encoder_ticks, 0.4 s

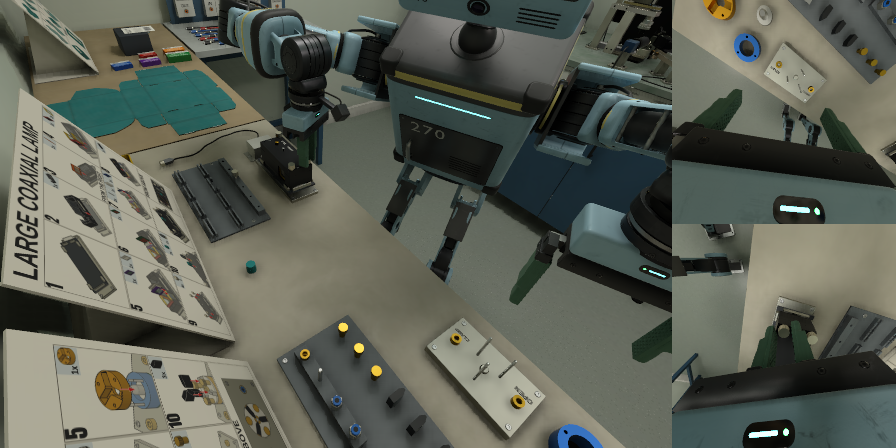R joints 144 56 -96 127 -74 91 154, 406 -227 941, 1 1 -100, 99 11 1, 21. L joints 145 32 -94 64 103 -106 32, 617 274 1049, 0 0 -100, 0 -100 0, 110. Torso joints 323. Base. Camera 912 132 1349, -63 -34 -70, -52 85 6
3686,2681,954,3493,1207,3087,3805,21,3699,2417,980,2771,3223,845,2416,110,323,0,0,2048

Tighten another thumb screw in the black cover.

3644,2681,997,3491,1199,3110,3190,21,3698,2417,980,2771,3223,845,2417,110,324,0,0,2048
